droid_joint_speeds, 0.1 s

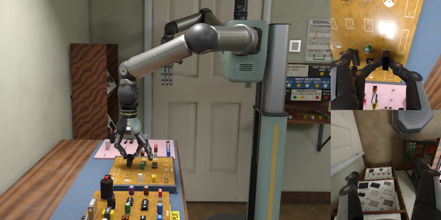R joints -17 119 15 128 -69 18 49, 390 -395 1023, 0 0 -100, 0 100 0, 126, tips 0 -75 145, 23 74 147, 0 74 147, -23 74 147. L joints 93 56 -117 85 -66 4 -61, 533 424 833, -1 0 -100, 100 1 -1, 10, tips 0 15 144, 23 -78 145, 0 -13 146, -23 -78 145. Torso joints 745. Base. Camera 410 1599 1237, -1 -98 -19, -100 0 1

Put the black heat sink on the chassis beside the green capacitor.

[0.00, 0.00, 0.00, 0.00, 0.00, 0.00, 0.00, 0.00, 0.000, 0.000, 0.000, 0.000, 0.000, 0.000, 0.000, 0.000, 0.000, 0.000, 0.000, 0.000, 0.00, 0.03, 0.00, 0.05, 0.00, -0.02, 0.01, 1.00, 0.000, 0.000, 0.000, 0.000, 0.000, 0.000, 0.000, 0.000, 0.000, 0.000, 0.000, 0.000, 0.000, 0.000, 0.000, 0.00]
